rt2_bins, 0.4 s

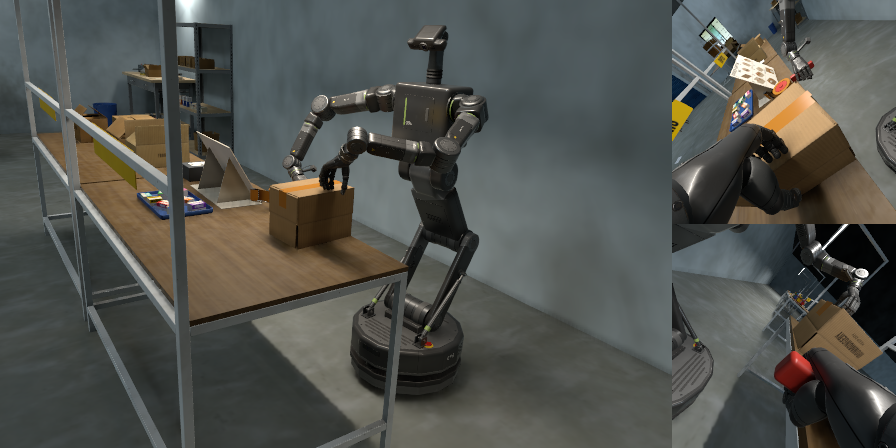R 320 -368 791, 10 35 -93, 17 92 36, 0, tips 16 58 99, 20 36 73, 5 35 73, -8 29 72, -20 36 77. L 528 40 987, 1 -2 -100, 4 100 -2, 52, tips 15 -13 125, 21 -80 125, 4 -81 125, -12 -81 122, -28 -83 110. Base. Camera 1774 1423 1491, -63 -70 -32, -75 66 5

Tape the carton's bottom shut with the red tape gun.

0 130 129 104 128 125 128 255 128 128 128 128 128 128 128 128 128 128 128 128 128 128 128 128 128 128 128 128 128 113 128 128 128 128 128 128 128 128 128 128 128 128 128 128 128 128 128 128
